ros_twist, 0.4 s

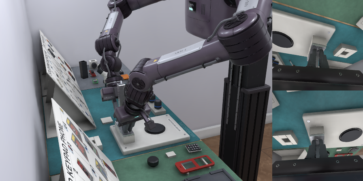R 451 12 73, 1 49 -87, -100 0 -1, 8. L 451 94 72, 8 -50 -86, 98 18 -1, 8. Base. Camera 686 957 595, -28 -88 -39, -95 32 -4

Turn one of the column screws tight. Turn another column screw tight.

right_twist: {linear: {x: 0.005, y: -0.003, z: 0.000}, angular: {x: 0.01, y: -0.01, z: -2.08}}
right_gripper: {position: 0.000}
left_twist: {linear: {x: -0.005, y: 0.002, z: -0.001}, angular: {x: -0.02, y: 0.00, z: -2.08}}
left_gripper: {position: 0.000}
cmd_vel: {linear: {x: 0.000, y: 0.000}, angular: {z: 0.000}}
